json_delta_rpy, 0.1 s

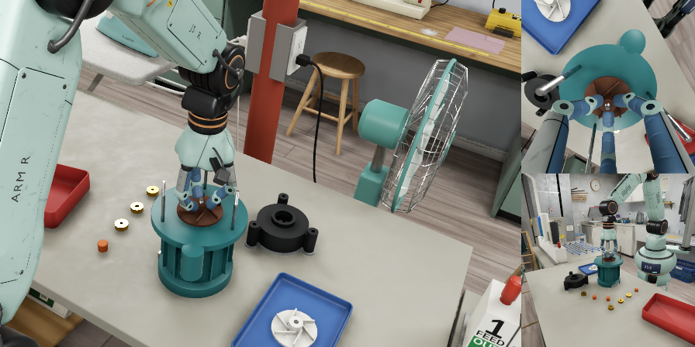R 408 -171 171, 1 0 -100, 13 99 0, 17, tips 0 -17 146, 15 8 146, -14 8 146. Base. Camera -286 -227 733, 82 -4 -58, 4 -99 13

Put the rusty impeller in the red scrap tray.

{"arm": {"position": {"x": -0.2, "y": -0.1, "z": 1.2}, "rotation": {"roll": 0.2, "pitch": -0.2, "yaw": -10.8}, "grip": 0.01}}
